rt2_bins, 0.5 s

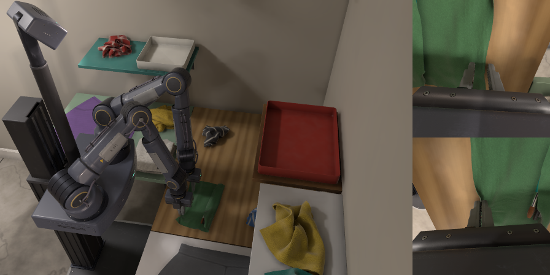R 389 4 763, 4 -1 -100, 100 -6 4, 2. L 399 133 767, 2 0 -100, -100 6 -2, 23. Base. Camera 681 -927 2154, -13 70 -70, 99 16 -2

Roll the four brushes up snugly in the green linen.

0 128 128 128 128 128 128 246 129 128 122 128 128 128 201 128 128 128
